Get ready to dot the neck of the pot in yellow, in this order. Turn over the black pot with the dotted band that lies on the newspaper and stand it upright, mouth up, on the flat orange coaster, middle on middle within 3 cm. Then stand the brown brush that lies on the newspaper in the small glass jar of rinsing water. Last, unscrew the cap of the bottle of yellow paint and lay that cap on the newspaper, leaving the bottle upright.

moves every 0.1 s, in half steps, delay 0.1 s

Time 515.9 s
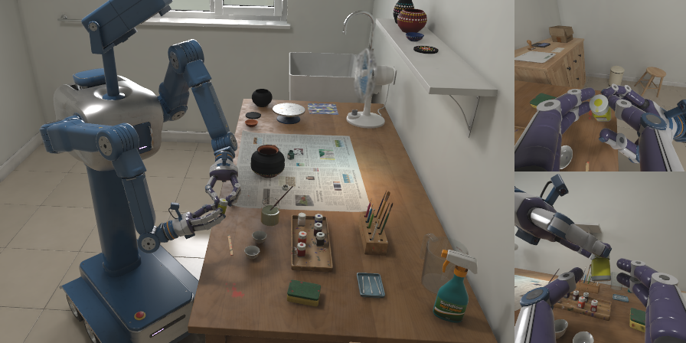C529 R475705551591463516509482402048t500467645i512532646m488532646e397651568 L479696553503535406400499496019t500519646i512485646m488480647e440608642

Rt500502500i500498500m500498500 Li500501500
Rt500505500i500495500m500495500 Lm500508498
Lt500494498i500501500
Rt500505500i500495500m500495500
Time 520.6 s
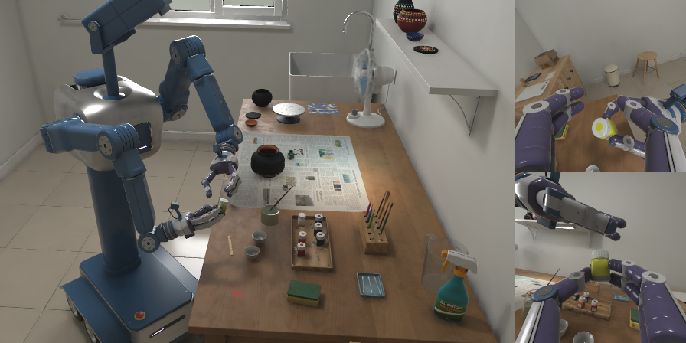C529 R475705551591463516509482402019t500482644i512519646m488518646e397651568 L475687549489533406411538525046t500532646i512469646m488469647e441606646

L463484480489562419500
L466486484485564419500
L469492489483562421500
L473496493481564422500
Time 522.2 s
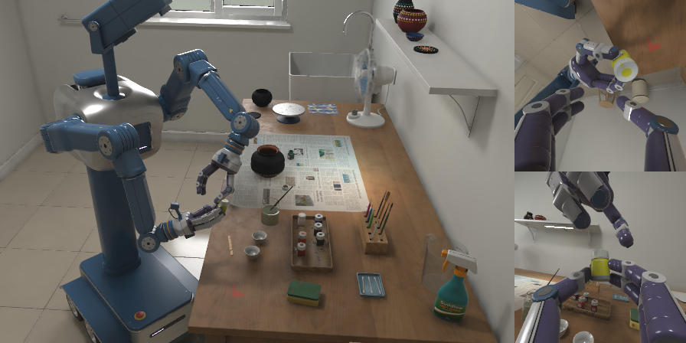C529 R475705551591463515509482402019t500482644i512518646m488518646e397651568 L470690550457582462574508433046t500532646i512469646m488469647e445614637

L543498521492578447500
L534498518497562458500
L522498514499540472500
L507496507498518486500
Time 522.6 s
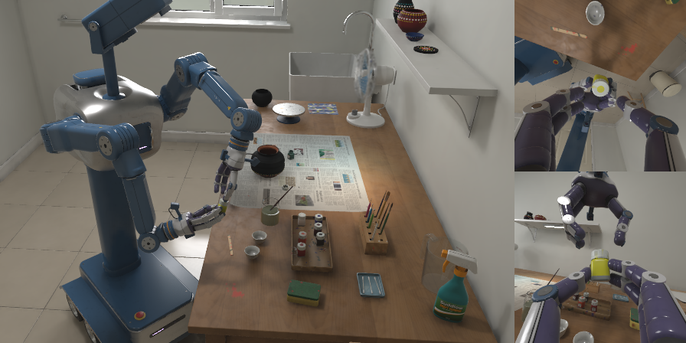C529 R475705551591463516509482402019t500482644i512518646m488518646e397651568 L480690554472593476530485406046t500532646i512469646m488469647e445616635

hold
L494498505500500500500
hold
L494500505
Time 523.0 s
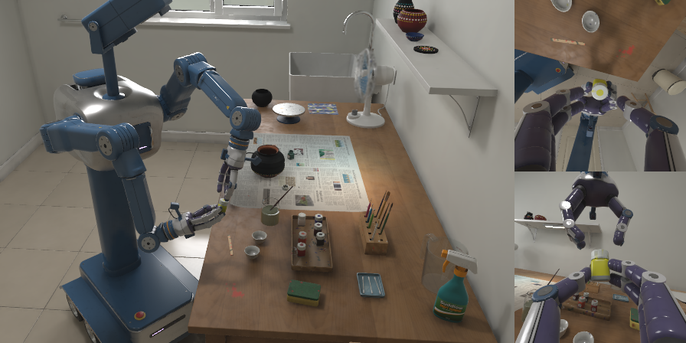C529 R475705551591463516509482402019t500482644i512518646m488518646e397651568 L480690554474594477525484404046t500532646i512469646m488469647e445617634

L494506503502500502500
L492514501502502502500
L492522499502502502500
L490524499502502502500
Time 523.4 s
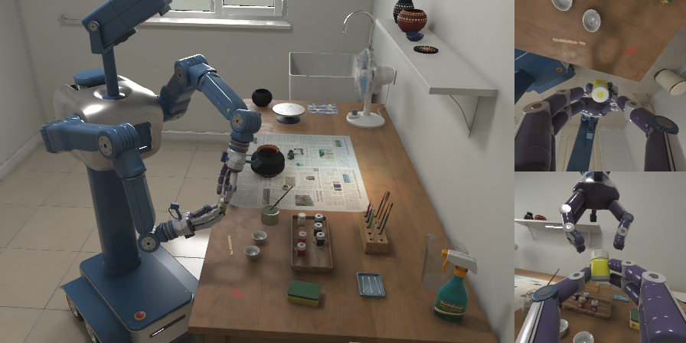C529 R475705551591463516509482402019t500482644i512518646m488518646e397651568 L480693554473594479524485404046t500532646i512469646m488469647e446618634

L490518501
L492510501
hold
hold
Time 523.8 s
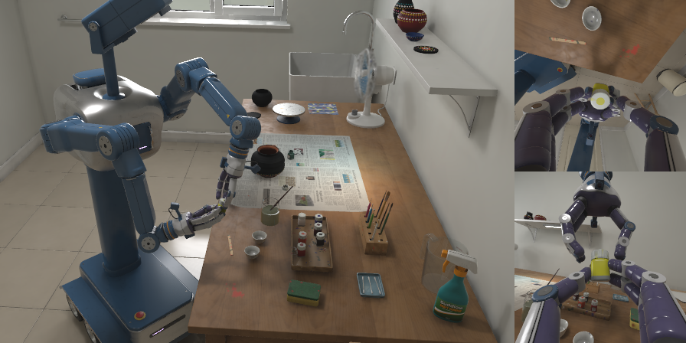C529 R475705551591463516509482402019t500482644i512518646m488518646e397651568 L479696553473594480524487404046t500532646i512469646m488469647e446620632

L494498505
hold
hold
hold
L497498506
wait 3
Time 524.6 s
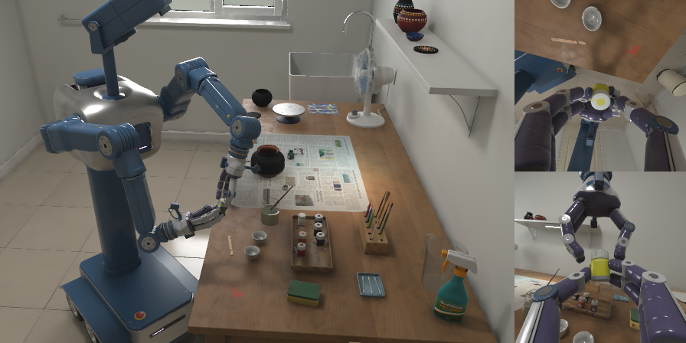C529 R475705551591463516509482402019t500482644i512518646m488518646e397651568 L480696553473594480524486404046t500532646i512469646m488469647e446620632

Lt500495500i500505500m500505500
hold
Lt500494500i500505500m500505500
Lt500494500i500505500m500505500
Lt500494500i500505500m500505500
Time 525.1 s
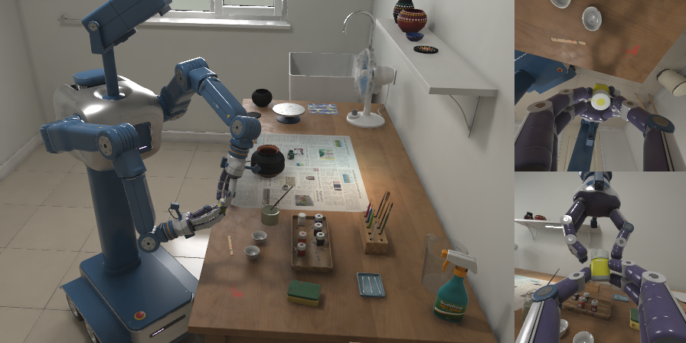C529 R475705551591463516509482402019t500482644i512518646m488518646e397651568 L480696553473594480524486404035t500527646i512474646m488474647e446620632

Lt500494500i500505500m500505500
Lt500494500i500505500m500505500
Lt500499500i500505500m500505500
Li500505500m500505500
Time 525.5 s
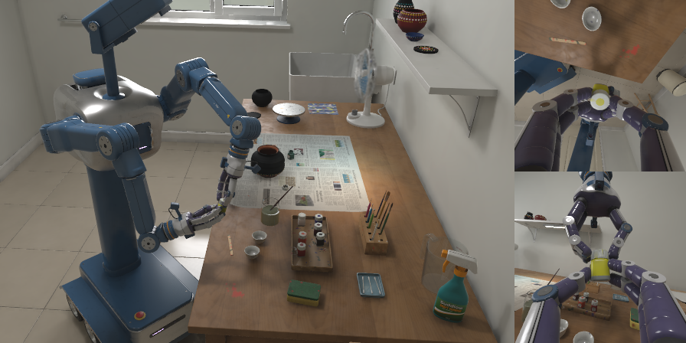C529 R475705551591463516509482402019t500482644i512518646m488518646e397651568 L480696553473594480524486404024t500521646i512480646m488480647e446620632

R498498502 Li500505500m500505500
Li500505500m500505500
Li500499500m500505500
Lt500491497i500505498m500505498
Lt500479492i500514495m500513495
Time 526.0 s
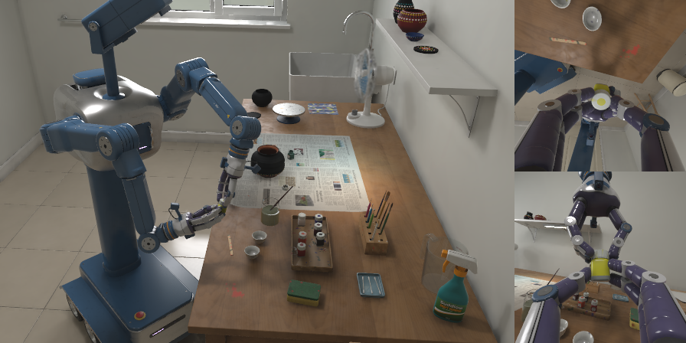C529 R475705551591463516509482402019t500482644i512518646m488518646e397651568 L480696553473594480524486404021t500523646i512484647m488485647e446620632

Lt500473488i500519492m500518492
Lt500478490i500516493m500515493
Rt500525489i500476489 L494498505t500479491m500515493
Li500517493
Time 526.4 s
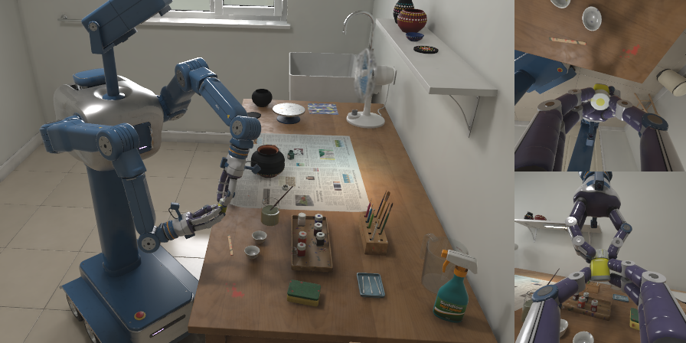C529 R475705551591463516509482402019t500482644i512518646m488518646e397651568 L480696553473594480524486404017t500520645i512485646m488486646e446620632

Lt500478490m500516493
hold
Lt500477490i500518493m500517493
Lt500477489i500518492
Lt500476489m500517492
Li500519492m500518492
Lt500475488
Li500520492m500519492
L494498505502488502500t500474487i500520491m500519491
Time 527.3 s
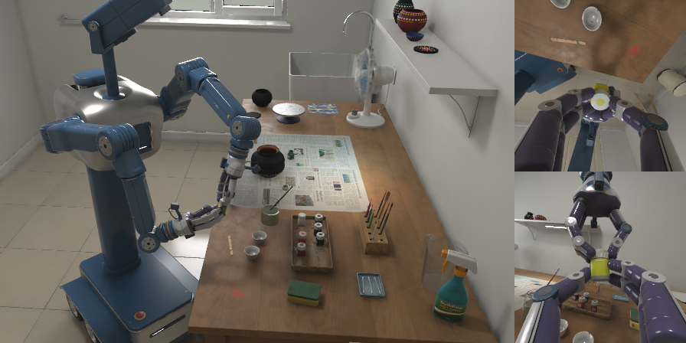C529 R475705551591463516509482402019t500481645i512518646m488518646e397651568 L480697553473594480524486404017t500520645i512485646m488486646e446620632

L494498505513452511500i500521491
L494496505522420518500t500473486i500522490m500520490
L494496505527406521500t500472486m500521490
L494496505527406521500
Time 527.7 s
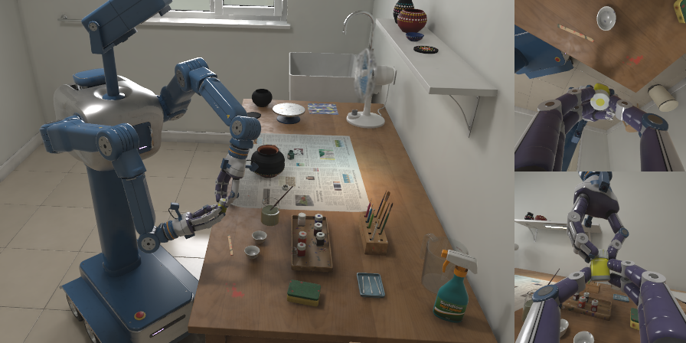C529 R475705551591462516510482402019t500482645i512518646m488518646e397651568 L480697553473594480554497416017t500519645i512485646m488485646e446620632

L494496505529404521500m500523489
L494498505529402521500
L494498505527404521500
L494496505527406521500
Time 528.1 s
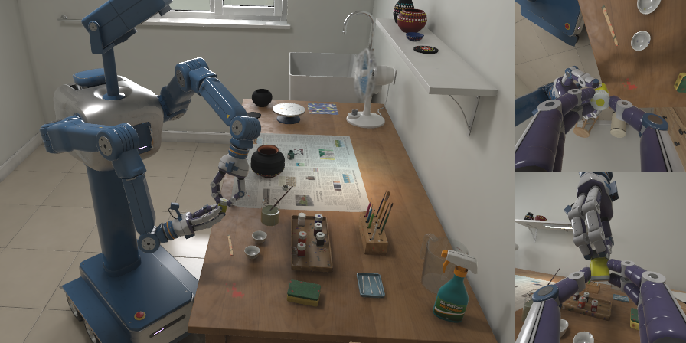C529 R475705551591462516510482402019t500481645i512517646m488518646e397651568 L480696553473594480594521473017t500519645i512485646m488486646e446620632

L494496505527406521500
L494498505529404521500
L494498505527404521500
L494496505527402521500
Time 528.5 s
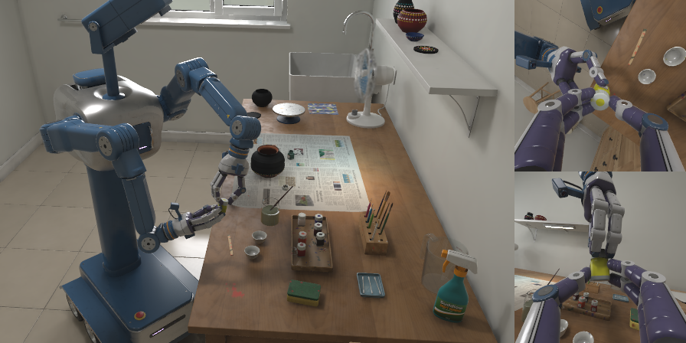C529 R475705551591462516509482402019t500481645i512517646m488518646e397651568 L480696553473594480584533544017t500519645i512485646m488486646e446620632

L494496505527402521500
L494496505527406521500
L494496505527406521500
L494498505527404521500
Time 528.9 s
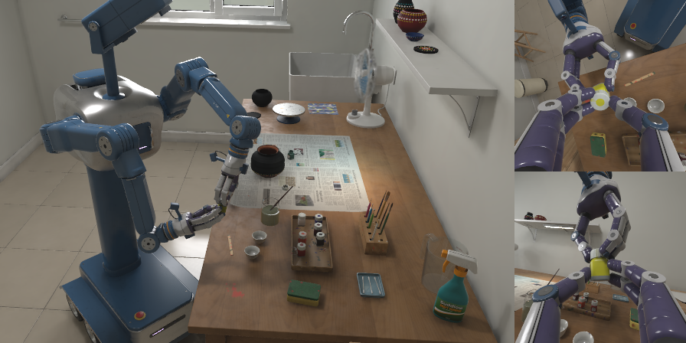C529 R475705551591462516509482402019t500481645i512517646m488518646e397651568 L480696553473594480527527592017t500519645i512485646m488486646e446620632

L494498505527404521500
L494496505524416519500
L494496505514450513500
hold
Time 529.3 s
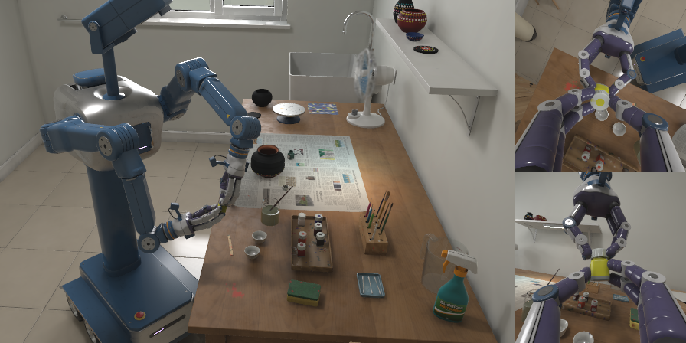C529 R475705551591462516509482402019t500481645i512517646m488518646e397651568 L480696553473594480460508591017t500519645i512485646m488486646e446620632

hold
Lt500475488i500520491m500519491
Lt500488496i500510497m500509497
Lt500501500i500499500m500499500
Lt500503500i500498500m500498500
Lt500504500i500496500m500496500
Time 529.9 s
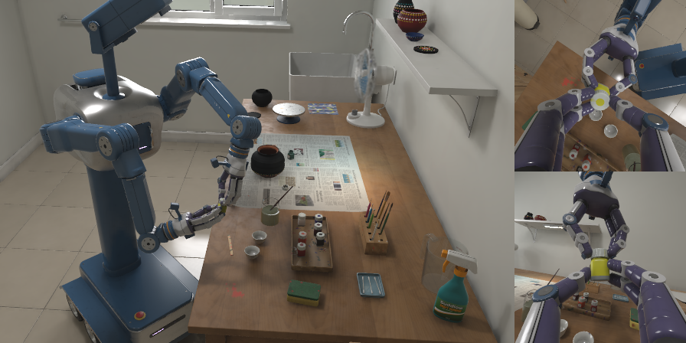C529 R475705551591462516509482402019t500481645i512517646m488518646e397651568 L480696553472594480453505588019t500520645i512484647m488485646e446620632

Lt500508500i500489500m500489500
Lt500508500m500488500
Lt500503500i500493500
Li500498500m500497500
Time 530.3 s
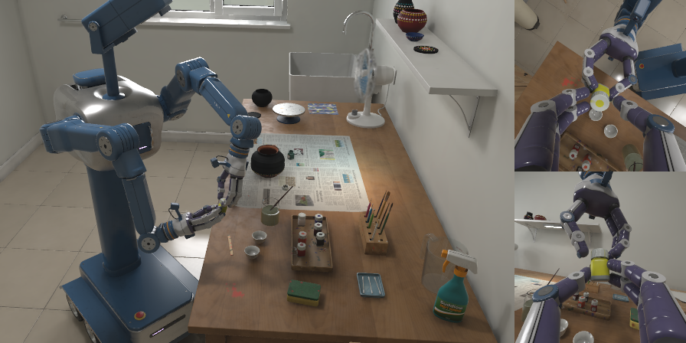C529 R475705551591463516509482402019t500481645i512517646m488517646e397651568 L480696553472594480453505588038t500529645i512474647m488474647e446620632

hold
Lm500501500
Lm500501500
L494498505500502498500
L494498505491530493500
L494498505480572484500
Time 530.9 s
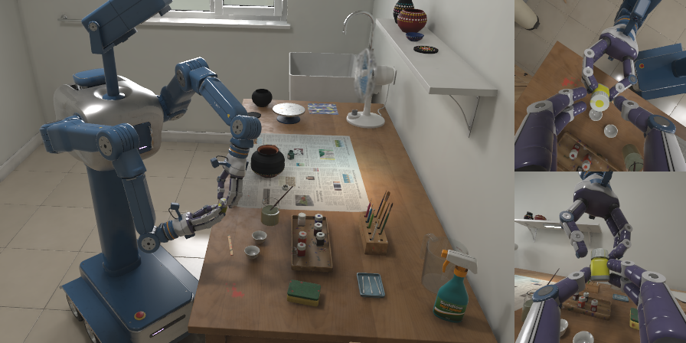C529 R475705551591463516509482402019t500481645i512517646m488517646e397651568 L480696553473594480453505588038t500528645i512473647m488473647e446620632

L494498505471596479500
L494498505469602479500
Ri500478490m500477489 L494498505469604477500
L494500505469604477500
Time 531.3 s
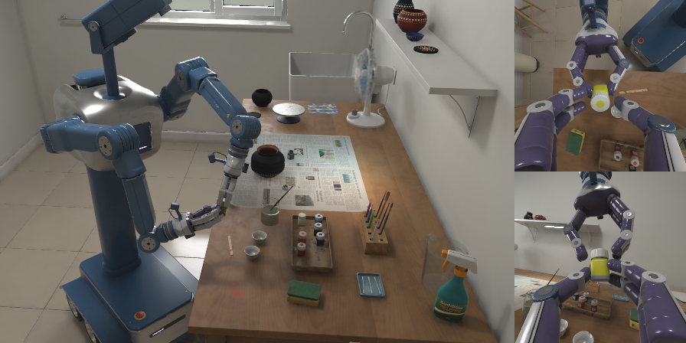C529 R475705551591463516509482402019t500481645i512517646m488517646e397651568 L480696553473594480514525596038t500528645i512473647m488473647e446620632

L494498505469604477500
L494498505471604477500
L496498504471604477500
L494498505469602477500
